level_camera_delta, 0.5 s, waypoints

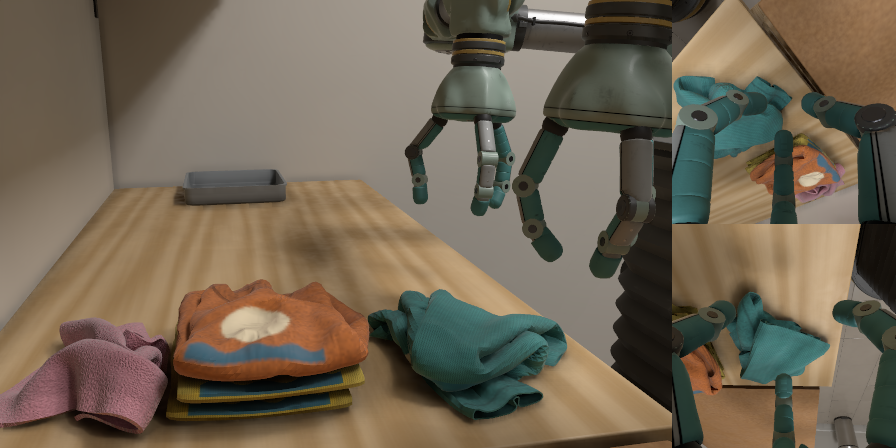R 151 149 724, -7 99 -10, 91 2 -41, 89, tips 0 -52 147, 46 26 146, -46 26 147. L 191 135 456, -10 99 -4, 4 -3 -100, 34, tips 0 25 146, 22 -12 146, -22 -13 147. Base. Camera 289, 0 24 97, 100 0 0

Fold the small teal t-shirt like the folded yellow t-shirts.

R500500500500500500501t500500500i500500500m500500500 L522520535491566514500t500499500i500500500m500500500 B500500500
